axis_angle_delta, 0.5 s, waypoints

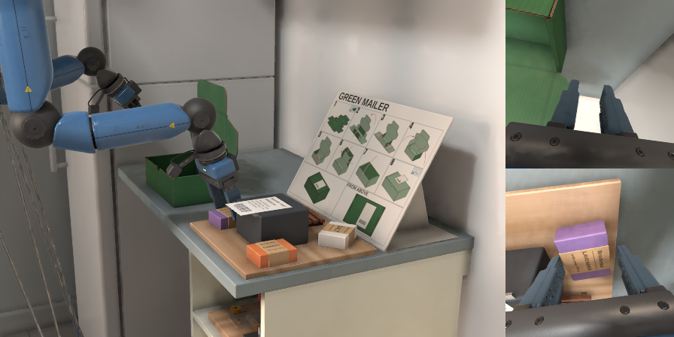R 471 -280 887, 31 2 -95, -8 100 0, 71. L 429 190 999, 64 0 -77, 0 100 0, 30. Base. Camera -56 -1518 1350, 41 87 -27, 90 -43 0

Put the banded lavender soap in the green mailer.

right position: 0.0 0.0 -1.4; rotation: -0.18 -0.95 -0.27 1.1; gripper: 5.2
left position: 0.0 -0.1 -0.1; rotation: 0.65 0.64 0.41 0.2
base: -0.1 0.0 0.0
